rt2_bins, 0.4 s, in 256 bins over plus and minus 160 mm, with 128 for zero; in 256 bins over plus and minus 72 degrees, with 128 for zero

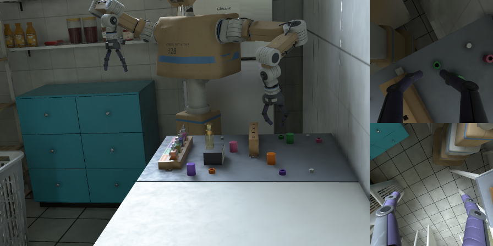R 308 -268 307, 0 0 -100, 0 100 0, 126, tips 0 -74 146, 0 74 147. L 145 531 75, -26 -2 -96, -7 100 0, 34, tips 0 25 146, 0 -25 146. Base. Camera 1704 1317 581, -74 -61 -27, -62 78 -7

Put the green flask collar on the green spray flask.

0 128 128 128 128 128 128 0 128 128 128 128 128 128 116 140 104 128 128 150 188 128 128 128 128 128 128 128 128 128
